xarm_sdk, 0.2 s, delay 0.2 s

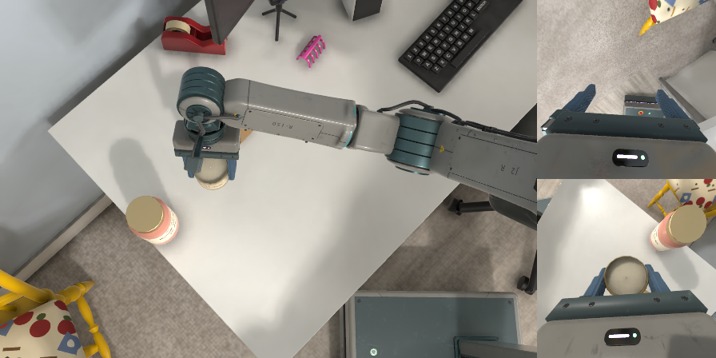R 603 -412 187, 2 33 -94, 100 -5 0, 65. L 724 240 104, 0 0 -100, 0 -100 0, 110. Camera 490 -158 1147, 1 -24 -97, -100 -1 0
right.set_servo_cartesian([603.4, -412.0, 187.1, 180.0, -19.6, 87.0])
right.set_gripper_position(503)
left.set_servo_cartesian([724.4, 239.6, 104.0, -179.9, 0.1, 0.0])
left.set_gripper_position(850)

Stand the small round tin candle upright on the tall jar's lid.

right.set_servo_cartesian([706.8, -350.9, 199.8, 179.7, -19.2, 78.9])
right.set_gripper_position(383)
left.set_servo_cartesian([724.6, 239.7, 103.8, -179.9, 0.1, 0.0])
